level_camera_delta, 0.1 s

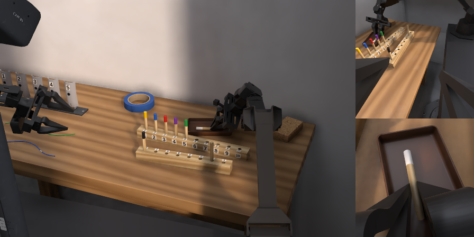R 93 956 1525, -55 80 24, 12 -21 97, 9. L -333 760 1275, 90 43 1, -11 25 -96, 66. Camera 972, -2 52 86, 100 3 0

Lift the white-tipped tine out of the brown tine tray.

R500500500500500500498 L500500500500500500500
